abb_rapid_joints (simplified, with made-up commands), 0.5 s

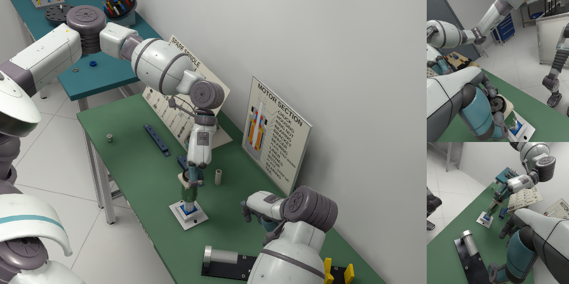R joints 75 55 -27 107 101 -93 -46, 639 -287 217, 0 1 -100, 4 100 1, 41, tips 22 15 146, 22 100 148, 9 54 93. L joints 126 35 -100 103 130 -64 -57, 593 -21 190, -14 3 -99, 43 90 -3, 23, tips 25 -28 133, 25 -88 136, 9 -56 78. Torso joints 387. Base. Camera 162 -707 1143, 42 57 -70, 84 -54 7
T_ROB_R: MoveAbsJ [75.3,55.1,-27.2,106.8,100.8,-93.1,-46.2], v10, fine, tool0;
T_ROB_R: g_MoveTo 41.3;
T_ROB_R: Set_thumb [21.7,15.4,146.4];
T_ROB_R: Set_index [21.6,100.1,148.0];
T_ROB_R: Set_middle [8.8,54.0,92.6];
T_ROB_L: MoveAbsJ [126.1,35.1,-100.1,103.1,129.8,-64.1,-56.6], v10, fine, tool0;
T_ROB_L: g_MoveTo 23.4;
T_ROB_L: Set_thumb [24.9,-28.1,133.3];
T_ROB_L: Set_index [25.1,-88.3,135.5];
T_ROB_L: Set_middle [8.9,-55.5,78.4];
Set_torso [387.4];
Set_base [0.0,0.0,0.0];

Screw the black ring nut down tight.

T_ROB_R: MoveAbsJ [75.0,55.1,-27.2,106.9,100.7,-92.9,-46.4], v10, fine, tool0;
T_ROB_R: Set_thumb [21.8,15.3,146.4];
T_ROB_R: Set_index [21.5,100.1,148.1];
T_ROB_R: Set_middle [8.8,54.2,92.1];
T_ROB_L: MoveAbsJ [129.0,39.4,-104.0,109.5,123.5,-50.7,-37.9], v60, fine, tool0;
T_ROB_L: g_MoveTo 28.3;
T_ROB_L: Set_thumb [24.9,-23.9,133.2];
T_ROB_L: Set_index [23.8,-92.8,135.5];
Set_torso [390.0];
Set_base [-0.1,-0.1,0.0];
